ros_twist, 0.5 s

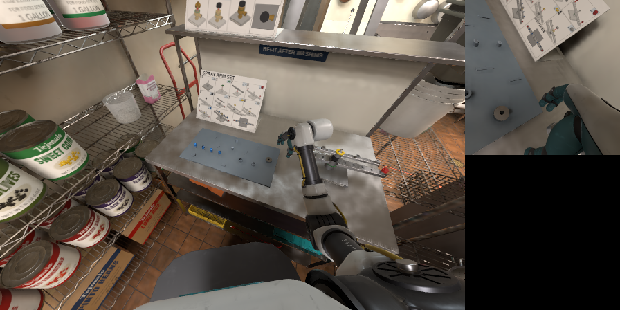R 538 -324 987, -1 2 -100, 100 9 -1, 69, tips 15 7 125, 24 91 125, 6 90 125, -9 40 66, -21 39 59. Base. Camera 71 -15 1525, 65 -8 -76, -13 -99 0

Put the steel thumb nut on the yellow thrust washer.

twist: {linear: {x: 0.021, y: 0.073, z: -0.087}, angular: {x: -0.02, y: -0.02, z: -0.15}}
gripper: {position: 0.045}
thumb: {thumb_x: -0.001, thumb_y: 0.013, thumb_z: 0.000}
index: {index_x: 0.000, index_y: -0.023, index_z: 0.001}
middle: {middle_x: 0.000, middle_y: -0.018, middle_z: 0.000}
ring: {ring_x: 0.000, ring_y: 0.000, ring_z: 0.000}
little: {little_x: 0.000, little_y: 0.000, little_z: 0.000}
cmd_vel: {linear: {x: 0.000, y: 0.000}, angular: {z: 0.000}}
